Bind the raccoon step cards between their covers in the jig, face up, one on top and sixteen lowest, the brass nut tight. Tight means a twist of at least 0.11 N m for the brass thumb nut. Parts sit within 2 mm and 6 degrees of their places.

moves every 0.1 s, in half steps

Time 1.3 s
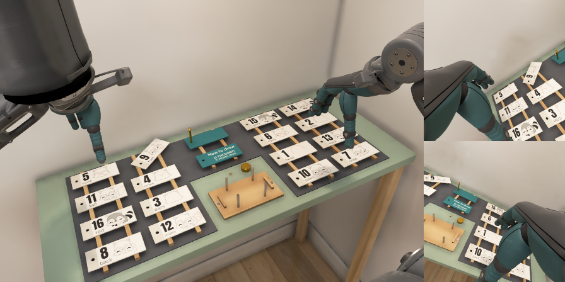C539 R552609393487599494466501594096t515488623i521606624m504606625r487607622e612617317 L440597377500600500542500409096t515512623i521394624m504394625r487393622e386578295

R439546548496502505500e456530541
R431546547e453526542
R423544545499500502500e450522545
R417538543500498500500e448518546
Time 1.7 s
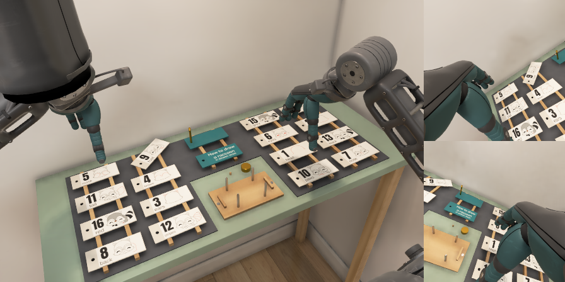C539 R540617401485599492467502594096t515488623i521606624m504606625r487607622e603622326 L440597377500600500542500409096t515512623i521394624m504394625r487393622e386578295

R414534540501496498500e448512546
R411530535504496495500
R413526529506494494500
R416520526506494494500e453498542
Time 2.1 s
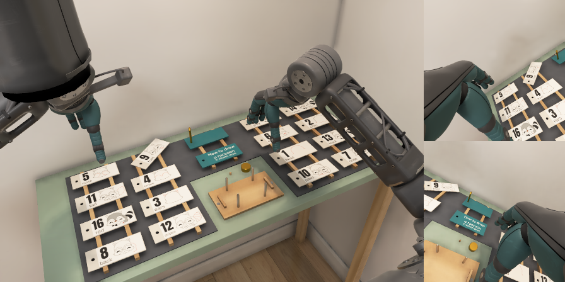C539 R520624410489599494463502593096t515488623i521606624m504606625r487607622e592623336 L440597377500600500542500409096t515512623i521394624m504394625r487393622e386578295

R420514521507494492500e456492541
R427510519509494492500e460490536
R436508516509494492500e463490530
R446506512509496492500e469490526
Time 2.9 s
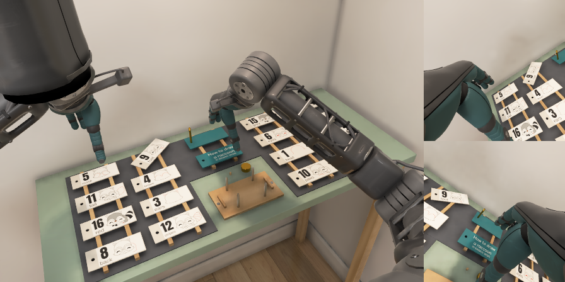C539 R500626415499600502458498591096t515488623i521606624m504606625r487607622e579619347 L440597377500600500542500409096t515512623i521394624m504394625r487393622e386578295

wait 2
R500500500
hold
B500499500
B500491497
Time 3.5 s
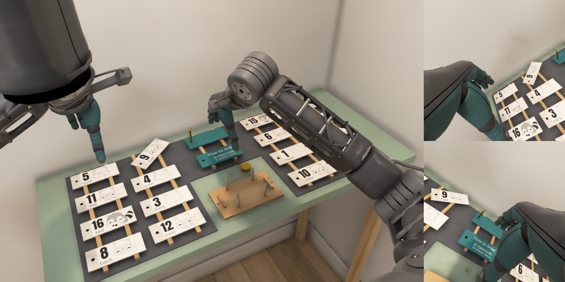C539 R499626415499600502458498591096t515488623i521606624m504606625r487607622e578619348 L440597377500600500542500409096t515512623i521394624m504394625r487393622e386578295

B500478493
B500463487
B500451483
B501442480
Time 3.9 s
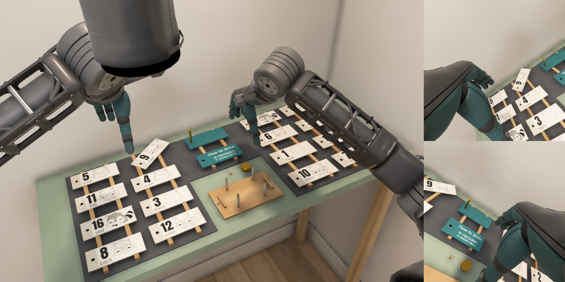C539 R516626420499600502461498592096t515488623i521606624m504606625r487607622e593619350 L456597384500600500539500408096t515512623i521394624m504394625r487393622e399578304

B502436479
B503435479
B504439480
B504447482
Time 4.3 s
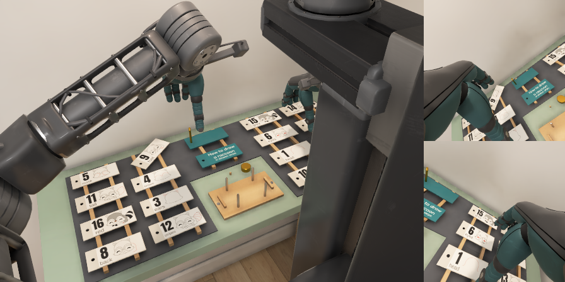C539 R546626429499600502466498594096t515488623i521606624m504606625r487607622e622619356 L484597397501600500534500406096t515512623i521394624m504394625r487393622e426578322

B504458485
B503471490
B501486495
hold
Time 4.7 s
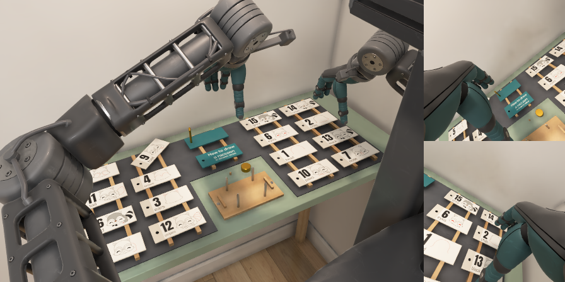C539 R568626436499600502469498595096t515488623i521606624m504606625r487607622e637619359 L504597405501600500531500405096t515512623i521394624m504394625r487393622e440578331

hold
hold
hold
hold
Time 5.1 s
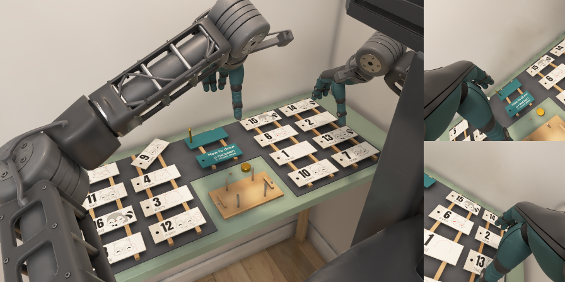C539 R566626435499600502469498595096t515488623i521606624m504606625r487607622e637619359 L503597405500600500531500405096t515512623i521394624m504394625r487393622e439578330

hold
hold
hold
Li501500500r500505501
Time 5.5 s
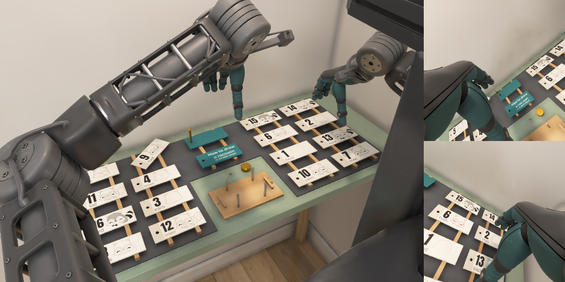C539 R566626435499600502469498595096t515488623i521606624m504606625r487607622e637619359 L503597405500600500531500405096t515512623i521394624m504394625r487393622e439578330

Lm501500500r500528499
Li502500500m502500500r501560477
Lr502559452
Lr505534448
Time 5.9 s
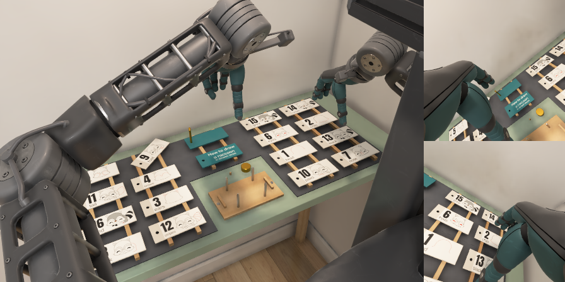C539 R566626435499600502469498595096t515488623i521606624m504606625r487607622e637619359 L503597405500600500531500405096t515512623i523395624m506394625r488452599e439578330

hold
Lr500501491
Lr500499497
Lr500499498
Ri501500500r500495501
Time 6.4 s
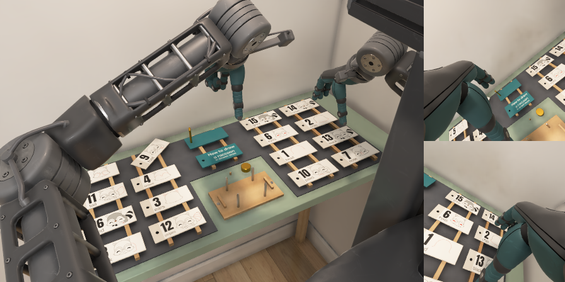C539 R566626435499600502469498595096t515488623i521606624m504606625r487607622e637619359 L503597405500600500531500405096t515512623i523394624m506394625r490460566e439578330

Rm501500500r500472499
Ri502500500m502500500r501440477
Rr502442452
Rr505467452
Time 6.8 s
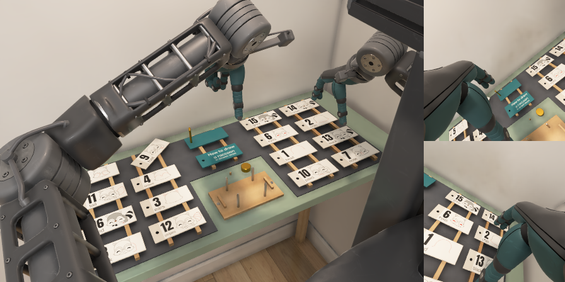C539 R566626435499600502469498595096t515488623i523605624m506606625r490542588e637619359 L503597405500600500531500405096t515512623i523394624m506394625r490459566e439578330

Rr502492468
hold
Rr500500494
R494500500t500509501i501488501m500491500 L494504498t500491501i501513501m500510500
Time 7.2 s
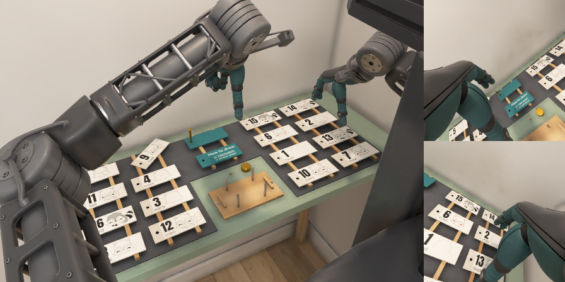C539 R566626435499600502469498595096t515488623i523605624m506606625r490540567e637619359 L503597405500600500531500405096t515512623i523395624m506394625r490459566e439578330

R476504503t500512501i501485501m500488500 L480514492t500488501i501515501m500512500
R451508508t500513501i500487500m500488500 L459526483t500487501i500513500m500512500
R423512511500498500500t500512500i500489500m500488500 L436542471500498500500t500488500i500509500m500512500
R402514513500496500500t500511500i500495500m500488500 L418554466500496500500t500494500i500505500m500506500
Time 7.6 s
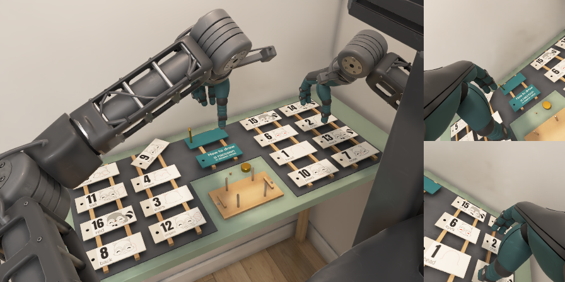C539 R555628437499600502469498595069t515504624i524587625m506590625r490540566e630620362 L493604401500600500532500405069t515496624i524413625m506411625r490459566e433582325

R391516514500494500500t500505500i500495500m500495500 L409560461500494500500t500495500i500504500m500505500
R388516515502494501500t500501500i500499500 L408560461t500497500m500501500e433530427
R388516515502494501500t500506500i500496500m500498500r500500499 L409560461502496501500t500487500i499506500m500506499r500500498e437524421
R388516515502494501500t500502500i500499500r500499500 L409562461500494500500t500497500i500502500m500502500r500501500e438518416
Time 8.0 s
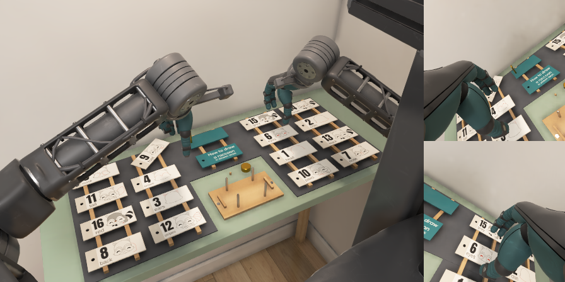C539 R535630440499600502465498594061t515509624i524584625m506586625r490540566e612620367 L477614394500600501534501406060t515490624i524416625m506414625r490459566e419588311

R389518513t500507500i500496500m500496500r500500499 L410562459500494500500t500501500i500499500
R391516514502496501500t500499500i500501500m501499500r500500501 L408560461500494500500r500500501
R390516516502494501500i500501500 L408560461502494501500
R390516518502494501500 L408562461
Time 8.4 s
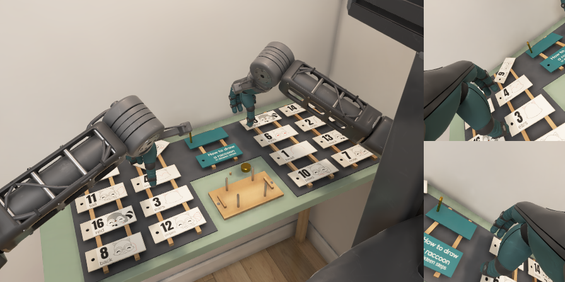C539 R510634443499600502461498592057t515511624i524583625m507583625r490540566e593617370 L456628385500600502539502408061t515491624i524415625m506415625r490460566e409592293

R388516515502494501500 L409562461499496502500
R393520515 L409562461500494500500
R403534514 L411560462
R426544510502498501500e435462492 L423558465
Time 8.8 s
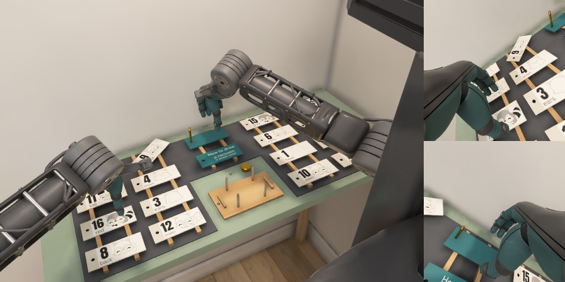C539 R489640446499600502459498591057t515510624i524583625m507583625r490540566e573609369 L438641377500600502541502409061t515491624i524415625m506415625r490460566e404592275

R461550504e471478497 L447552475
R492540506 L474538488
R505526504 L492520498
L498506499499498502500
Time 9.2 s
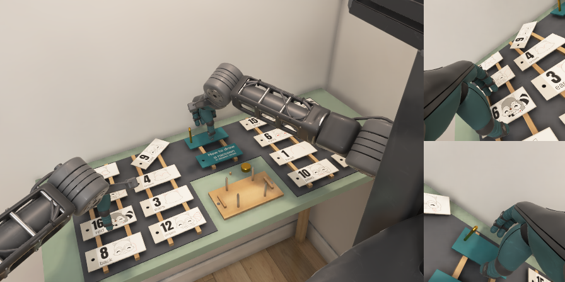C539 R486647446499600503458497591057t515510624i524583625m507583625r490540566e569607368 L433647375500600502541502409061t515491624i524415625m506415625r490460566e403592269

hold
hold
R496518501499502502500e497496501 L500500500
R491534501e496494501
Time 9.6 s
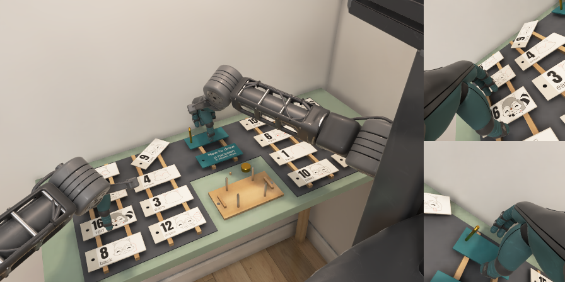C539 R485648447498600503459497591057t515510624i524583625m507583625r490540566e570607369 L433647375499600502542502409061t515491624i524415625m506415625r490460566e403592269

R494538500e496496501
R498530499499500502500e497502501
R500516500
R502508501
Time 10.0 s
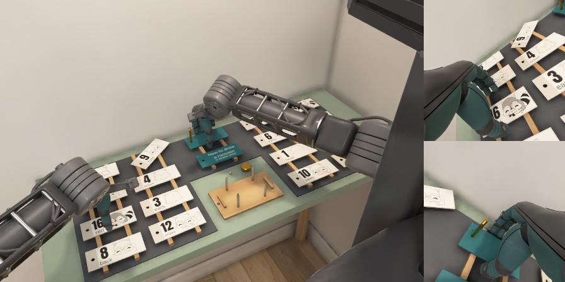C539 R484654447497600502459497591057t515510624i524583625m507583625r490540566e569607368 L433647375499600502542502409061t515491624i524415625m506415625r490460566e403592269

hold
hold
Rt500511500i500489500m500489500
Rt500504500i500498500m500498500r500500499
Rt500503500i500497500m500496500
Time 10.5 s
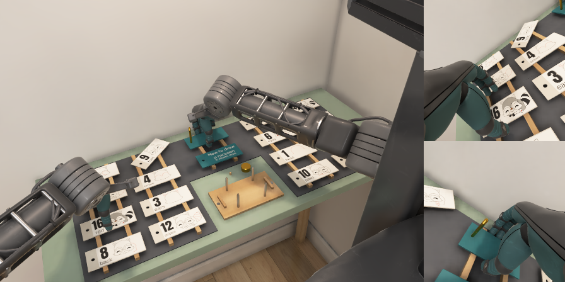C539 R484654447497600502459497591047t515515625i524578626m507578626r490540566e569607368 L432647375499600502542502409061t515491624i524415625m506415625r490460566e403592269

Rt500501500i500499500m499498500
Rt500506499i500495499m499495499r500500498
Rr500500497
Rt500506499r500500497
Rr500500497
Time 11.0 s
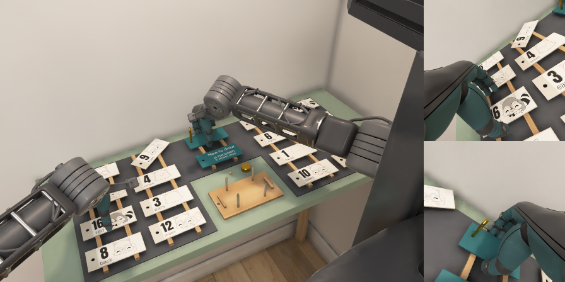C539 R484654447497600502459497591046t515515624i524577625m506577625r490540563e569607368 L432647375499600502542502409061t515491624i524415625m506415625r490460566e403592269

R500492500r500500497
R500478500r500501498
R502464492
R510454476
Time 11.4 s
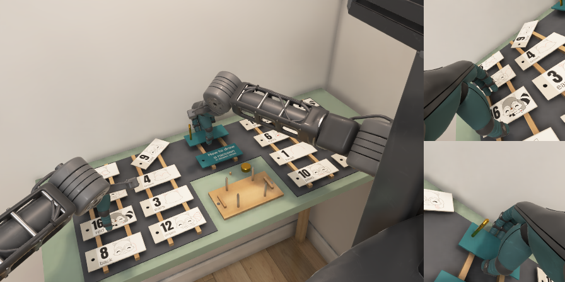C539 R485650446497600502459497591046t515515624i524577625m506577625r490541560e570606369 L432647375499600502542502409061t515491624i524415625m506415625r490460566e403592269

R521456452i499497500r500501499
R532464430498500499500
R540472414e576534505
R543474404e577532501
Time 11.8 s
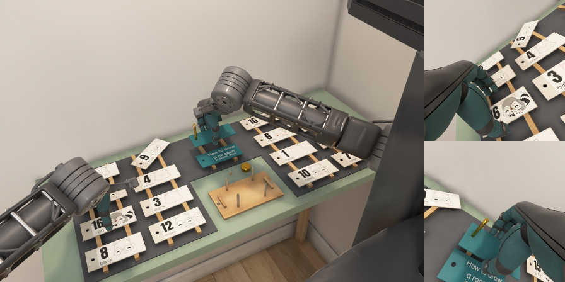C539 R491642434497600503459497591046t515515624i523577625m506577625r490542559e583612371 L432647375499600502542502409061t515491624i524415625m506415625r490460566e403592269

R546476401e572530497
R546480399e563528493
R546484399e557526491
R544492399e552526487
